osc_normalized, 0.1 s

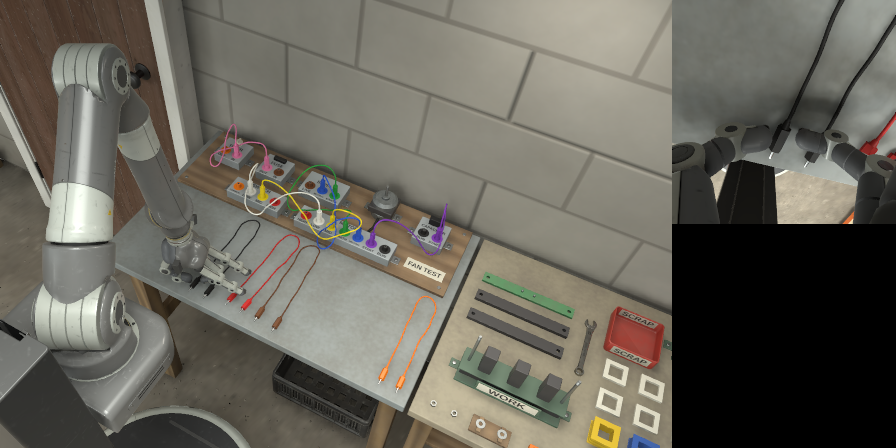R 411 83 9, 4 -10 -99, 35 -93 11, 22, tips 0 -24 158, 30 125 156, 0 21 160, -30 125 157. Base. Camera -219 -559 1289, 59 25 -77, 46 -89 6

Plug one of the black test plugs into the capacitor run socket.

[0.000, 0.000, 0.000, 0.000, 0.000, 0.000, 0.71, 0.000, 0.000, 0.000, 0.000, 0.000, 0.000, 0.000, 0.000, 0.000, 0.000, 0.000, 0.000, 0.000, 0.000, 0.000]
